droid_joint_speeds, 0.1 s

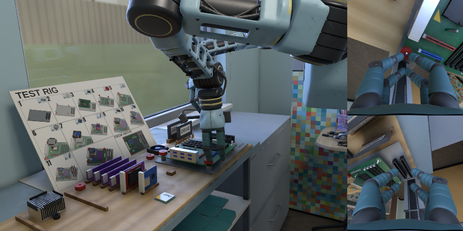R joints 97 30 -106 73 -61 90 -28, 489 -141 134, -35 14 -93, -38 -92 0, 23, tips 19 -20 131, 19 19 131, -19 19 131, -19 -19 131. L joints 110 38 -127 128 -88 61 16, 327 119 60, -7 -2 -100, 38 -93 -1, 8, tips 19 14 129, 19 -10 130, -19 -5 131, -19 5 131. Torso joints 676. Base. Camera -4 783 342, 56 -80 -22, -82 -56 -5

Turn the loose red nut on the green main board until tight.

[0.00, 0.00, 0.00, 0.00, 0.00, 0.00, 0.00, 0.79, 0.000, 0.000, 0.000, 0.000, 0.000, 0.000, 0.000, 0.000, 0.000, 0.000, 0.000, 0.000, 0.00, 0.03, 0.00, 0.02, -0.01, 0.04, -0.49, 1.00, 0.000, 0.000, 0.000, 0.000, 0.000, 0.000, 0.000, 0.000, 0.000, 0.000, 0.000, 0.000, 0.000, 0.000, 0.000, 0.00]
